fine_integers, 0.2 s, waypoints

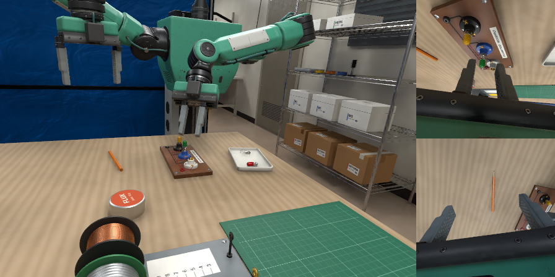R 514 -458 184, -1 0 -100, -28 96 1, 98. L 599 -254 70, 45 -33 -83, 59 81 -1, 30. Camera 1151 -478 241, -85 42 -30, 43 90 5
51439,-45779,18373,4396,-31053,-70,9832,59851,-25392,6979,7894,24492,-2489,2997

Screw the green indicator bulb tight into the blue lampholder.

52814,-43208,17644,10493,-29539,-70,8932,58280,-21867,9565,7895,24506,-2496,2996
